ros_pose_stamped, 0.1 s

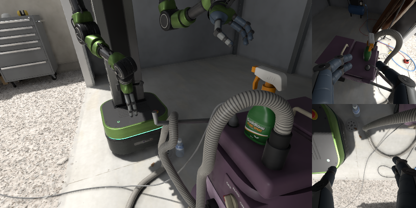R 409 -76 496, 0 0 -100, 100 0 0, 126, tips 0 -75 146, 12 74 147, -12 74 147. L 725 261 810, 76 3 -65, 4 -100 0, 55, tips 0 36 145, 12 -36 146, -12 -36 146. Camera 1194 -189 929, -83 27 -48, 35 93 -9
right_pose: {position: {x: 0.4086, y: -0.0757, z: 0.4961}, orientation: {x: 0.707, y: 0.707, z: -0.001, w: 0.000}}
right_gripper: {position: 0.1261}
right_thumb: {thumb_x: 0.0000, thumb_y: -0.0748, thumb_z: 0.1456}
right_index: {index_x: 0.0115, index_y: 0.0736, index_z: 0.1467}
right_middle: {middle_x: -0.0115, middle_y: 0.0736, middle_z: 0.1467}
left_pose: {position: {x: 0.7253, y: 0.2613, z: 0.8101}, orientation: {x: -0.907, y: -0.018, z: -0.421, w: 0.010}}
left_gripper: {position: 0.0549}
left_thumb: {thumb_x: 0.0000, thumb_y: 0.0365, thumb_z: 0.1451}
left_index: {index_x: 0.0115, index_y: -0.0355, index_z: 0.1463}
left_middle: {middle_x: -0.0115, middle_y: -0.0355, middle_z: 0.1463}

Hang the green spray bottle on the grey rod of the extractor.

right_pose: {position: {x: 0.4084, y: -0.0757, z: 0.4959}, orientation: {x: 0.707, y: 0.707, z: -0.001, w: 0.000}}
left_pose: {position: {x: 0.7821, y: 0.2461, z: 0.8010}, orientation: {x: -0.906, y: -0.018, z: -0.422, w: 0.009}}
left_gripper: {position: 0.0551}
left_thumb: {thumb_x: 0.0000, thumb_y: 0.0374, thumb_z: 0.1449}
left_index: {index_x: 0.0115, index_y: -0.0355, index_z: 0.1464}
left_middle: {middle_x: -0.0115, middle_y: -0.0355, middle_z: 0.1464}
